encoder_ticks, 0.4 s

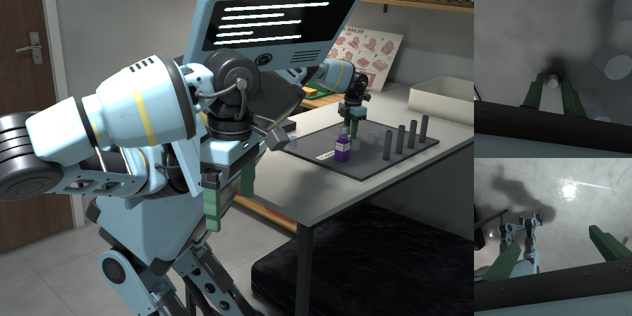R joints 52 113 18 131 135 -103 45, 268 -360 338, 0 0 -100, 0 -100 0, 110. L joints 85 99 -91 44 -59 70 -7, 174 853 27, -1 0 -100, 80 -60 0, 29. Torso joints 363. Base. Camera 592 -1018 736, -39 83 -40, 90 43 0
2642,3338,2254,3534,3579,873,2563,110,3012,3176,1013,2553,1373,2846,1963,29,363,0,0,2048

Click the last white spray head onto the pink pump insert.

2642,3338,2254,3534,3579,873,2563,110,3009,3170,1003,2548,1384,2838,1959,29,363,0,0,2048
